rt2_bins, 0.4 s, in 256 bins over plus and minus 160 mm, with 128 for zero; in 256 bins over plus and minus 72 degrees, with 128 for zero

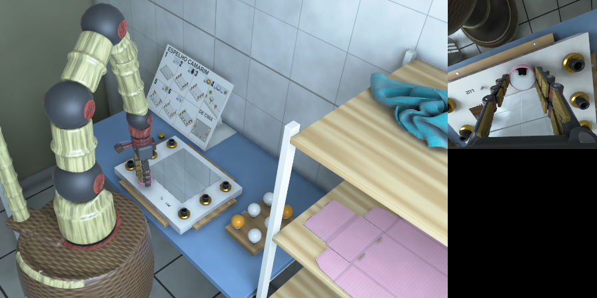R 398 39 72, 1 0 -100, 65 76 1, 52. Base. Camera -646 -665 1307, 70 27 -66, 40 -92 5

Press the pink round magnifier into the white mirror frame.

0 128 128 127 128 128 128 171 128 128 128
